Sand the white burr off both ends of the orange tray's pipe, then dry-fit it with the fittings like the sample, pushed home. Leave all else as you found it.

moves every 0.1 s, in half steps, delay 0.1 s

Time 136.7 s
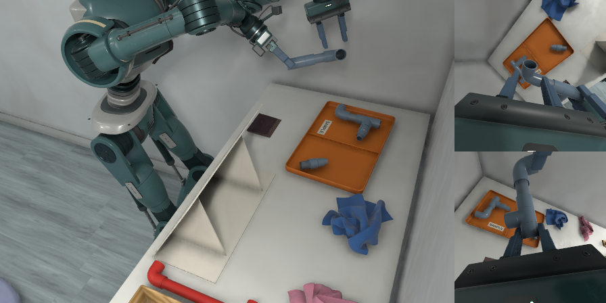C542 R532662516567561458489452413032e467598474 L560644515527595483404526494045e506630572

B500495428
B500495424
B500495422
B500494422
B500494423
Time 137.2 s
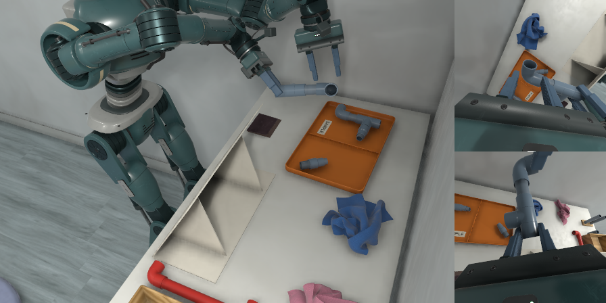C542 R517662479553561441466452419032e443598456 L544644470521595477406526520045e508630539

B500495426
B500496431
B500496437
B500496445
B501497455
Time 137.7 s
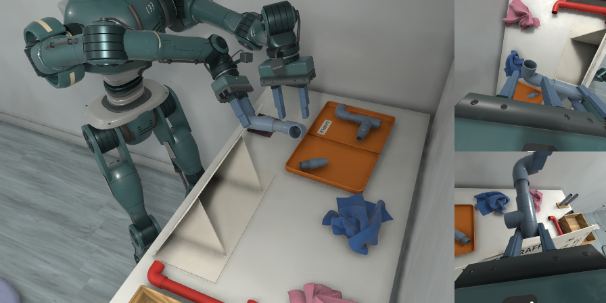C542 R495662450537561430446452431032e418598447 L519644434515595472414526544045e501630511

B501498465
B500498476
B500499488
hold
hold
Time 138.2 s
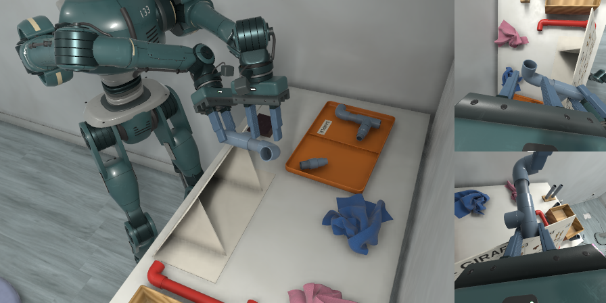C542 R484662440529561426440452436032e410598445 L507644422512595471419526552045e498630503

hold
hold
hold
hold
L520530528503508501495
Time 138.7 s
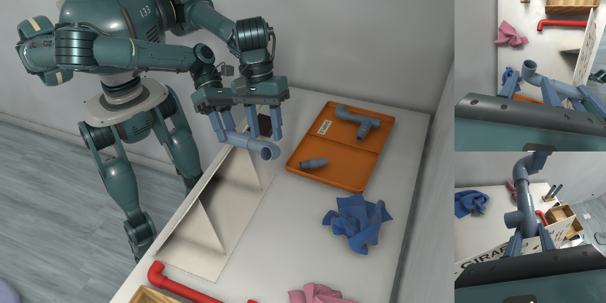C542 R485662440530561426440452436032e411598445 L507644422512595470419526552045e498630503

R501500502 L537562555505518504500
R504500503 L548578567506522506500
R504500503 L544574565505522504500
L543574566506522503500
R501498502 L543572566507522505500
